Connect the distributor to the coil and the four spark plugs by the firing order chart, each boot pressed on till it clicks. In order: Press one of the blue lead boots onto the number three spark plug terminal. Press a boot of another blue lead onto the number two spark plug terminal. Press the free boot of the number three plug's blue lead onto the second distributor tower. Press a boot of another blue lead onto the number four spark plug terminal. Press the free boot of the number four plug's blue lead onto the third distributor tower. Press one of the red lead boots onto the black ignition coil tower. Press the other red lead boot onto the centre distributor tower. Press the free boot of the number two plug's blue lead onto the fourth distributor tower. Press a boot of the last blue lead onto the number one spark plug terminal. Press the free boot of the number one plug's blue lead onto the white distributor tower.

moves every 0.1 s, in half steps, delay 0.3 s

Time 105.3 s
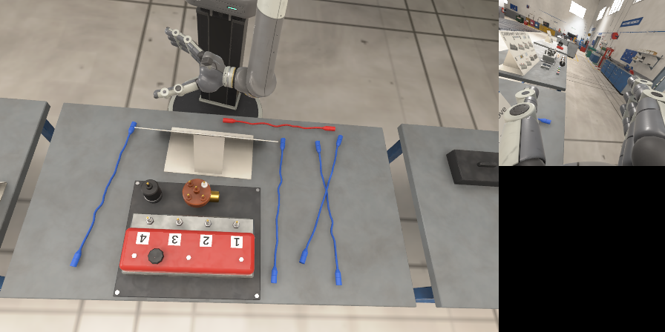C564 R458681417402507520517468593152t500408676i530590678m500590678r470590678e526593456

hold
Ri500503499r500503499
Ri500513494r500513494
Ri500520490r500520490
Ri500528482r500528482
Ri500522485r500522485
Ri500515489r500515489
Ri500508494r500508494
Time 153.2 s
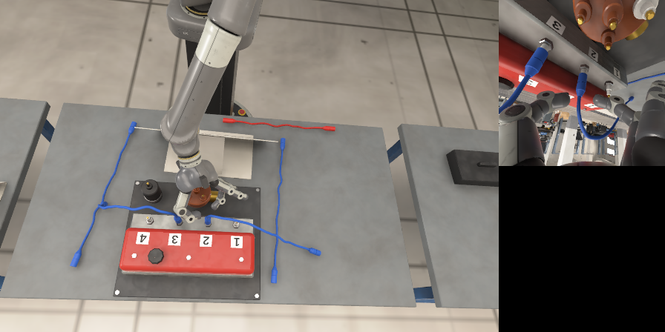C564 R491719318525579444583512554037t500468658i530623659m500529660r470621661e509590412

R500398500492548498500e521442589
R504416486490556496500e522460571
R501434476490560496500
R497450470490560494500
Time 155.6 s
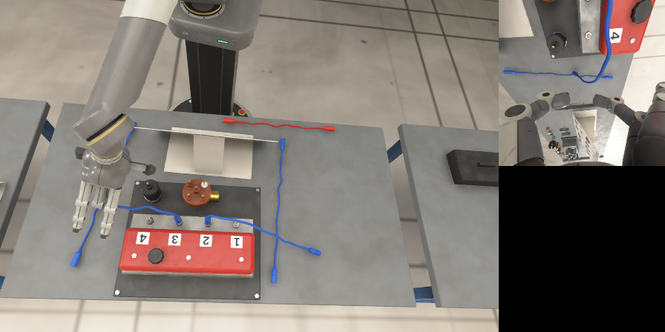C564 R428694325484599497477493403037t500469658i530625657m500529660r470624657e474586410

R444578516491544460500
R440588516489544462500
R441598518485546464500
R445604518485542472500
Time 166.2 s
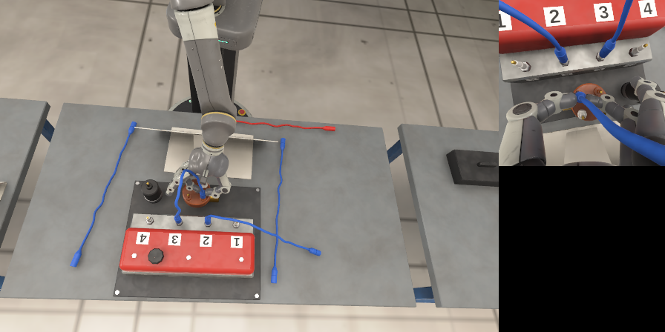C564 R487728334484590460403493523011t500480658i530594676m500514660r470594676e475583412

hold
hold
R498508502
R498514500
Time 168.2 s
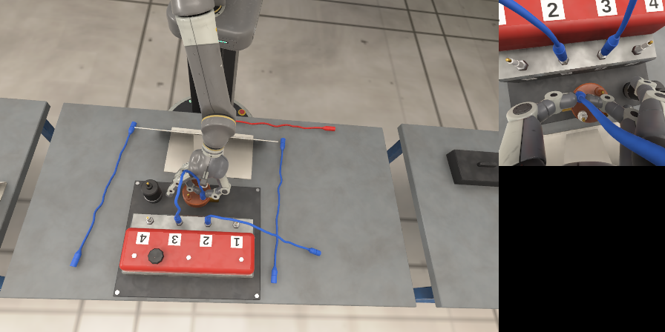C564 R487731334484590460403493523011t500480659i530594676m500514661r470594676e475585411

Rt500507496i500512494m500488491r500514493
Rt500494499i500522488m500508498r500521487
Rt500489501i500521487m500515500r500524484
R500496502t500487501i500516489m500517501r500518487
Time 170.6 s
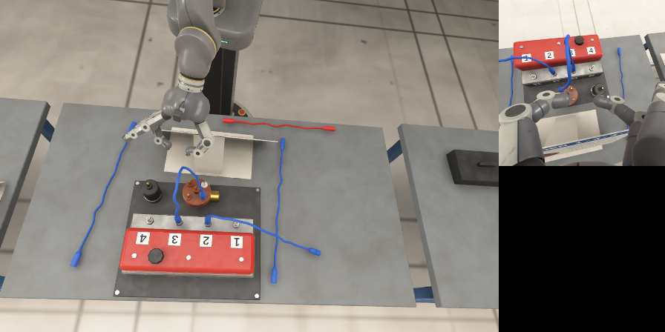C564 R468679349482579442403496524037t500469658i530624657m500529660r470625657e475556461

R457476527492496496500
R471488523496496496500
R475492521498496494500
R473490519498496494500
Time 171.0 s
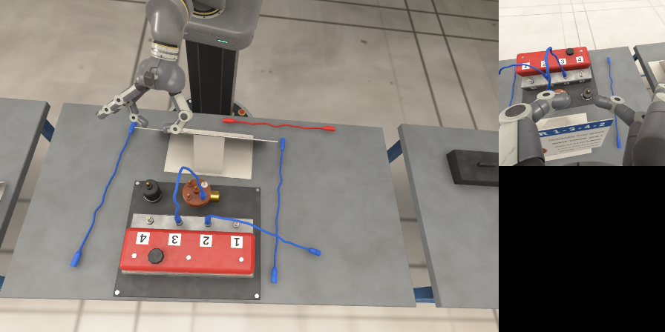C564 R456670357486574434402500522037t500469658i530624657m500529660r470625657e479553476

R475488521500496496500
R473488523500496496500
R455486535500492488500
R436484550499486478500
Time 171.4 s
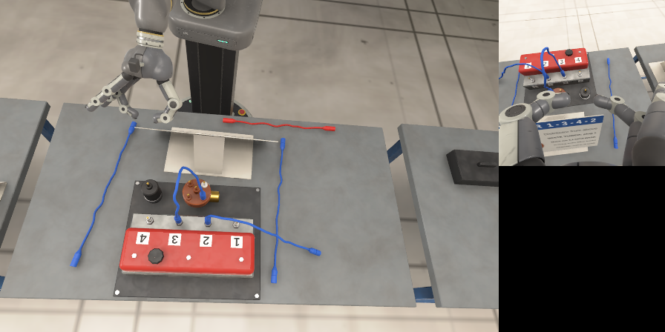C564 R450667362491573432402504518037t500469658i530624657m500529660r470625657e481553480

R426488558501482472500
R428494558503482468500
R432502552503482464500
R431510546501484462500
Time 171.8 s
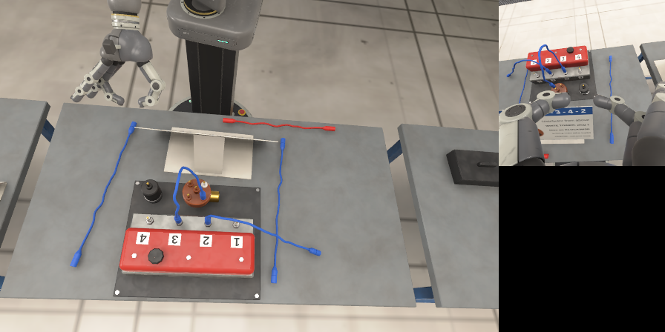C564 R438664372507573432402518509037t500469658i530625657m500529660r470625657e480553482

R433518540503484466500
R437524534509482474500e406526443
R449534528526486493500
R457542523543490515500
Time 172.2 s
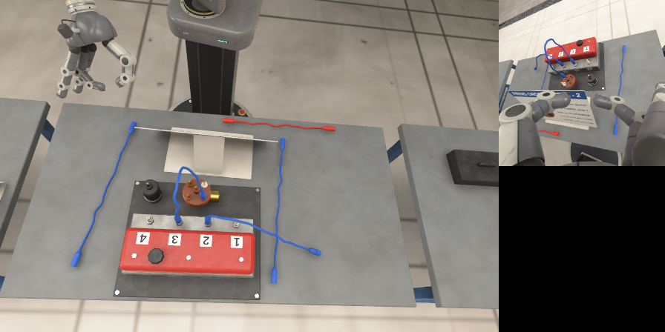C564 R425666383534568435410543498037t500469658i530625657m500529660r470625657e464555470

R467550517549494526500
R470562515551498528500
R474578515553502528500
R479592517555502526500
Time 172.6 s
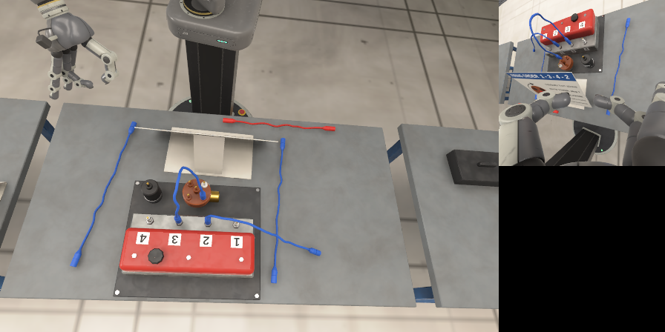C564 R415675390535584459408539503037t500469658i530625657m500529660r470625657e456558463

R487604516553502522500
R493614518551502520500
R497618518547500518500
R501616518543500515500
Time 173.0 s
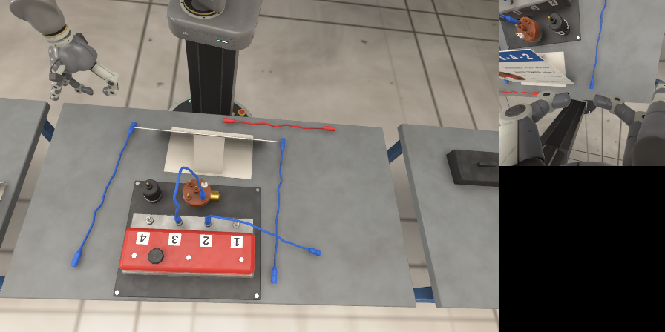C564 R410695395519598495403520516037t500469658i530625657m500529660r470625657e453564449

R503612518536500513500
R505610516532498513500
R507606516528498511500
R508602514524498509500
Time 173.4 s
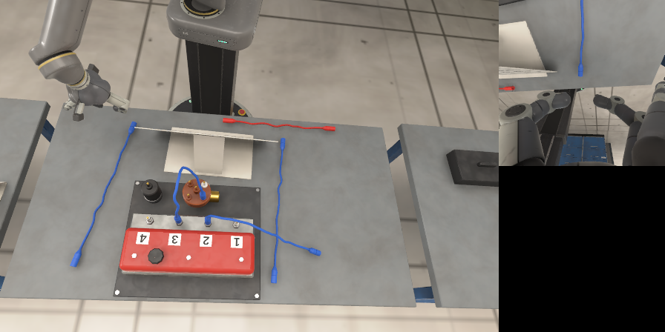C564 R409720400510596527402504521037t500469658i530625657m500529660r470625657e450579425

R508588510518498505500
R508570508510498504500
R506550506504498504500
R504534504
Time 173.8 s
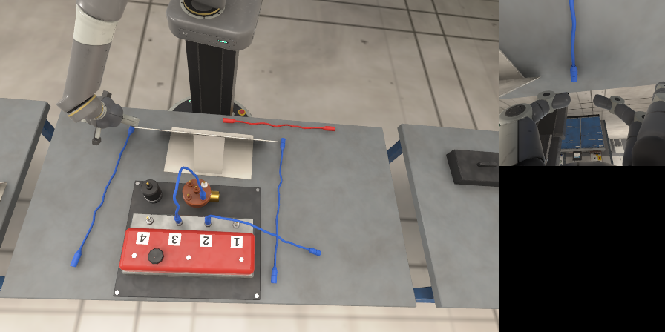C564 R410742404504589545402495520037t500469658i530625657m500529660r470625657e450598407

R504518500500500500500
hold
hold
hold
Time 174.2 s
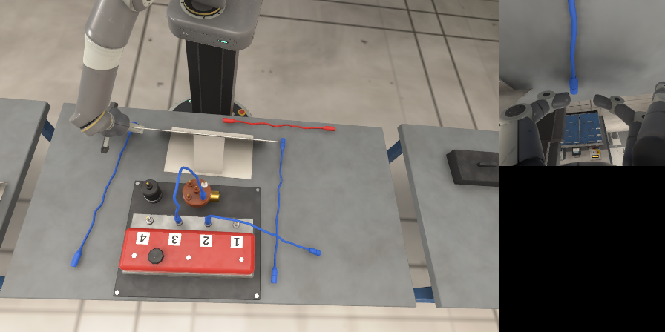C564 R411750405503588548402493519037t500469658i530625657m500529660r470625657e450605402

hold
R504514502
R508528504
R510534504
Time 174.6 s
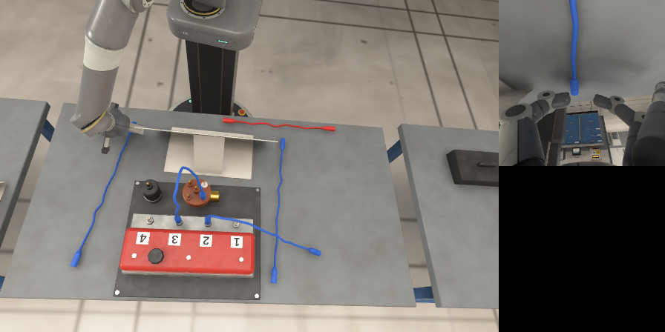C564 R411750405503588548402493519037t500469658i530625657m500529660r470625657e450604403

R510534502
R510528504
R508522502
R504512500
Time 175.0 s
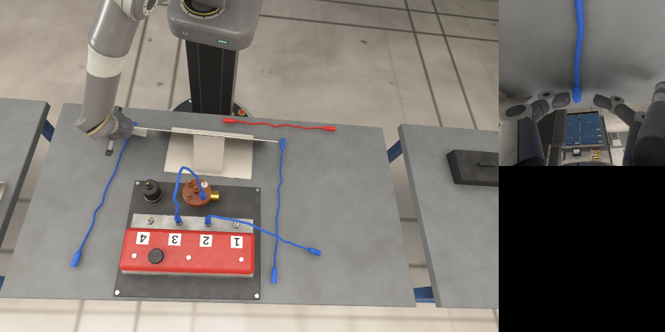C564 R413757405503588548402493519037t500469658i530625657m500529660r470625657e449609400

hold
hold
Rt500504500m500495500
hold
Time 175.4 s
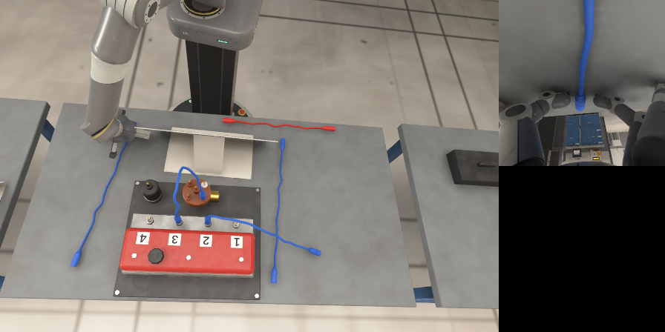C564 R414760406503588548402493519037t500469657i530625657m500529660r470625657e449611399

hold
Rt500503500m500495500
Rm500495500
Rt500498500
Rm500495500
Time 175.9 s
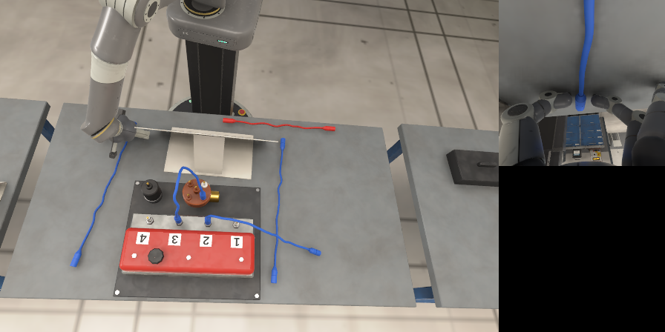C564 R414760405503588547402493519029t500473657i530625657m500525660r470625657e449611399

Rm500495500
Rt500498501
Rm500495500
Rm500495500
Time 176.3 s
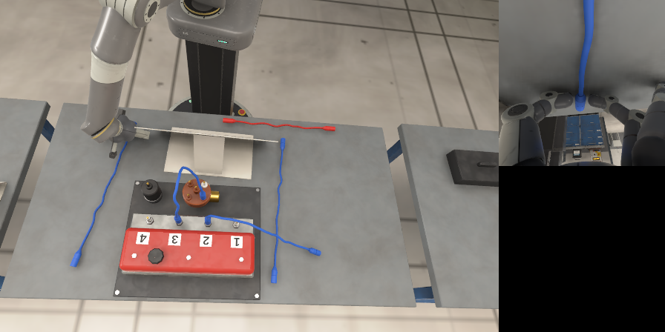C564 R414760406503588547402493519024t500472657i530625657m500519660r470625657e449611399

hold
Rm500495500
Rm500495500
Rm500495500
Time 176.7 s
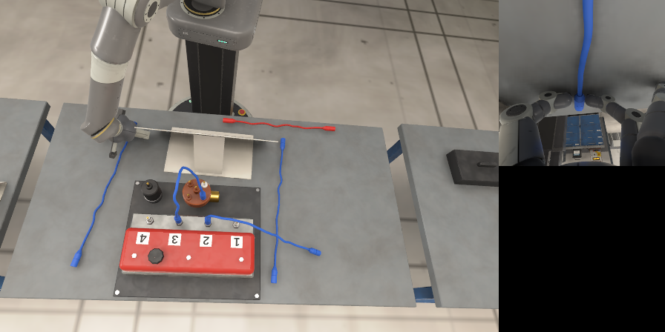C564 R414760406503588547402493519019t500472657i530625657m500514660r470625657e449611399

Rt500505499i500499500m500496498r500499501
Rt500513496i500496503m500486491r500495504
Rt500520491i500493506m500477482r500493506
Rt500519491i500492506m500476482r500493506
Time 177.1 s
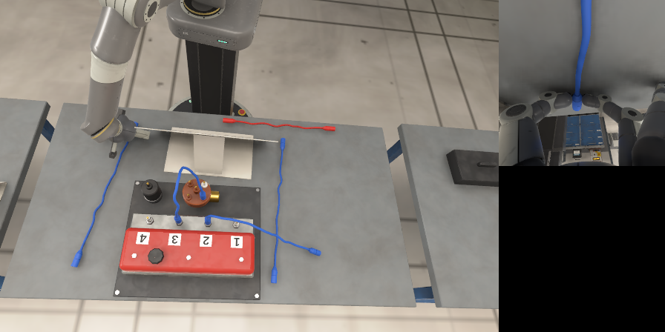C564 R414760406503588547402493519014t500472657i530625657m500509660r470625657e449611399

Rm500475481r500492506
Rt500518490i500492506m500473479r500492506
Ri500492506r500492506
Rr500492505
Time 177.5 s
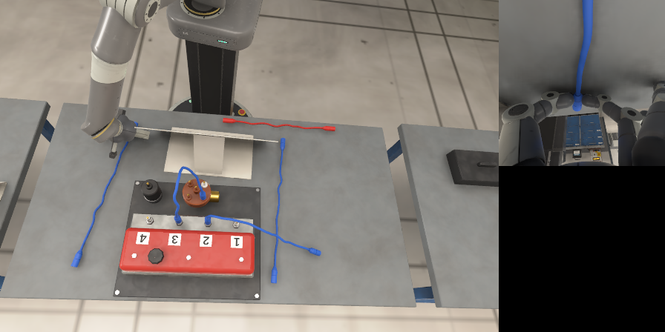C564 R414760405503588547402493519011t500475657i530621660m500509660r470618662e450611399

R502486502500500496500i500492506r500492505
R502460502498502492500r500493504
R500432502496506486500t500517491i500492505m500475481r500492504
R498410502493510480500t500513493i500492505m500479485r500492504e462428559
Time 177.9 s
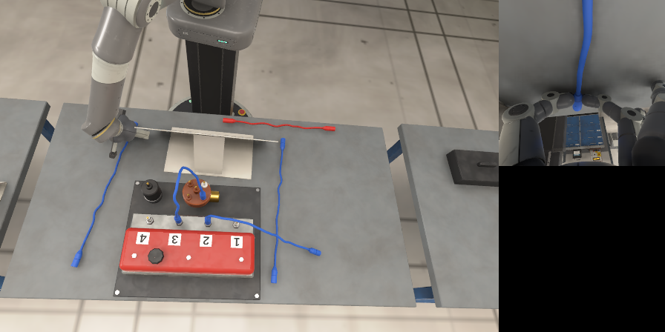C564 R414759405502588547402492519011t500476657i530619661m500510660r470608670e450610399

R500394502489514472500t500515492i500492505m500477483
R500384502487518462500t500517490i500492505m500474480r500494503
R500380500483522457500t500518490i500492504m500473479
R500380500478524453500t500521489i500492504m500470478
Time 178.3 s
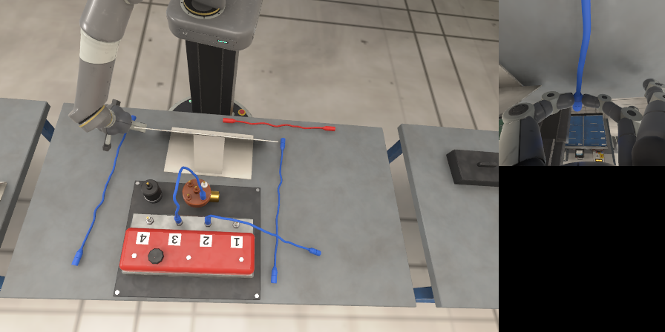C564 R415743406514589543403504524011t500476658i530608669m500510660r470599674e444595412

R502384500474524451500i500493504
R504388500472526453500i500495503
R504392498472528453500
R506398496469528455500
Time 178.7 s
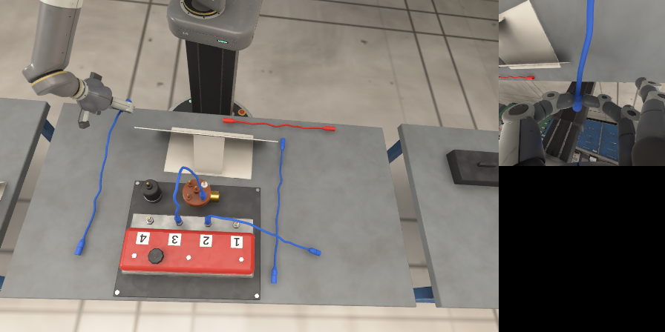C564 R416717405547585524414537535010t500476658i530599674m500510660r470595677e433583431

R506402492467526457500
R508404490465526459500
R510410486461526461500
R511416480457526463500
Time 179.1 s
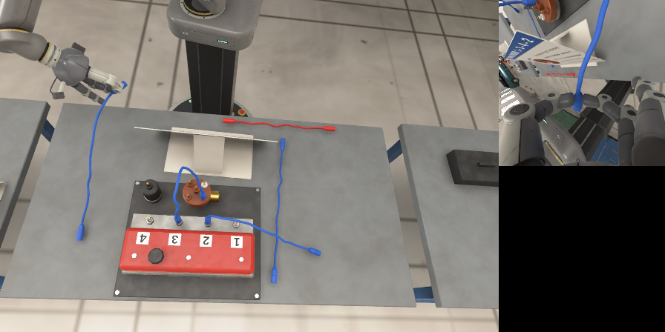C564 R418693404574567495439570537010t500477658i530595676m500510661r470595677e427577447

R511424472455526467500
R513434464451526474500
R514446452449524478500
R512460438449526480500
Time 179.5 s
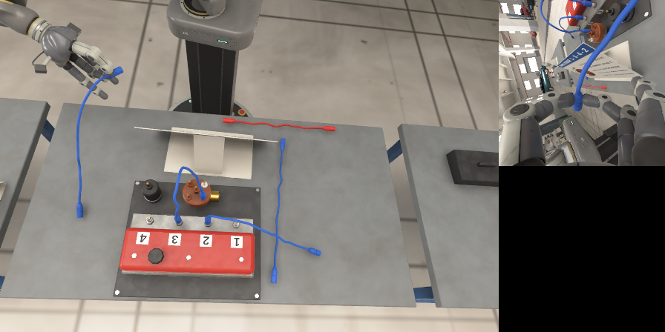C564 R421673399584540463466592521010t500477658i530595676m500510661r470594677e424575458

R509478420453530484500
R507494404458538487500
R507508394470544493500
R506522392488546502500
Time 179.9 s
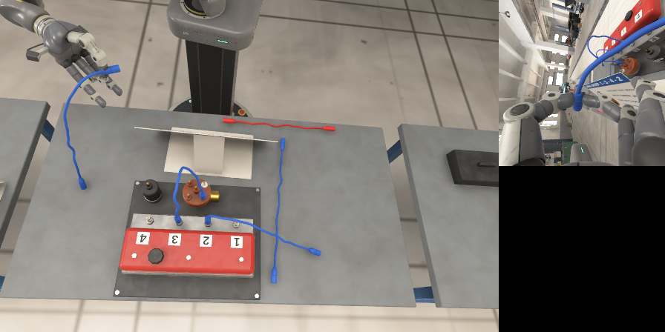C564 R423662387578508438481598490010t500477658i530595676m500510661r470595677e419578460

R507532398503536518500e535488455
R509536408515518536500e553476458
R509542416524502547500
R513546418526490551500
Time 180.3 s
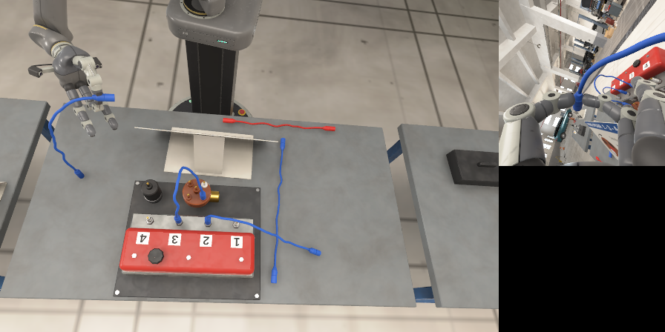C564 R424664363557495418477595478010t500477658i530595676m500510661r470594677e420581451

R519554417524486553500
R525562417522486555500
R533568419520490555500
R537576419516492558500
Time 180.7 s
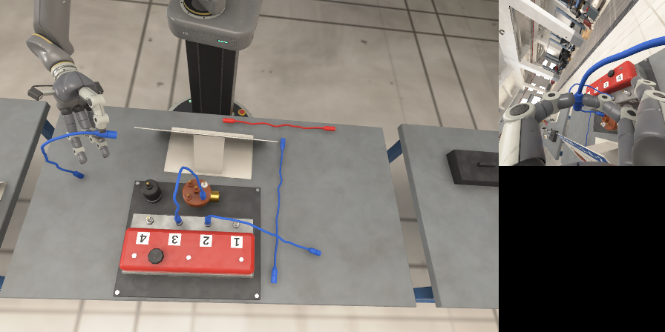C564 R426674345556526421447584490010t500477658i530595676m500510661r470594677e431578440

R541582421514492558500
R542588425512494556500
R542590431508496550500
R540592439505498544500
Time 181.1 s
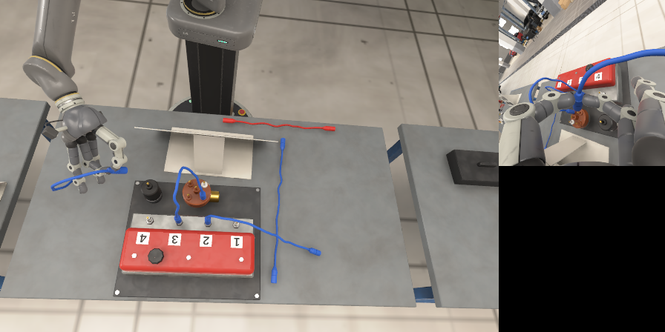C564 R433691327546556431418557492010t500477658i530595676m500510661r470594677e441580428

R532582451505498536500
R525568465503500526500
R515550477500502514500
R508536488500500508500
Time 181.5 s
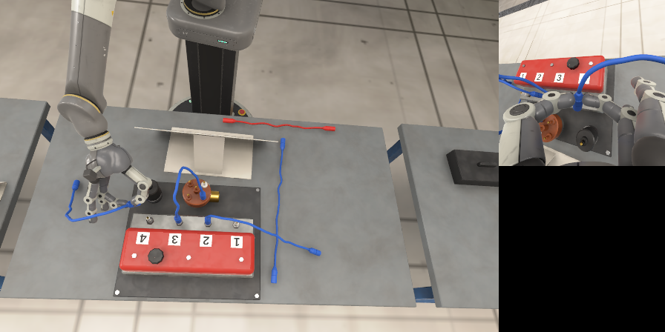C564 R441711313527572437404528490010t500477658i530595676m500510661r470594677e450588415

R502522494500500504500
Rt500518490i500499500m500470478
Rt500515492i500498501m500475482r500498500
Rt500512494i500496501m500479486r500497501
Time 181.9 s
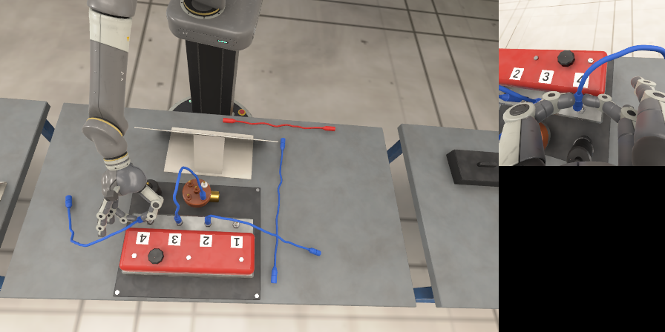C564 R444721308521575437402519490010t500477658i530595676m500510661r470594677e451593410

Rt500511495i500497501m500482488
Ri500499500r500501500
R500500500t500510495i500502500m500483489
Ri500503499
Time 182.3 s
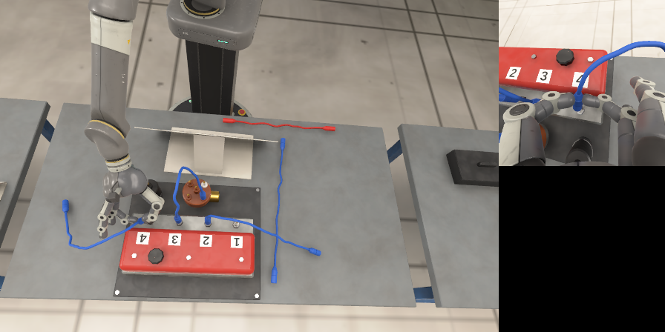C564 R444721308520575437402518490010t500476658i530592677m500510661r470592677e451593410

Rt500511495m500482489r500501499
Rt500510495m500483489
hold
Rt500511495m500482489
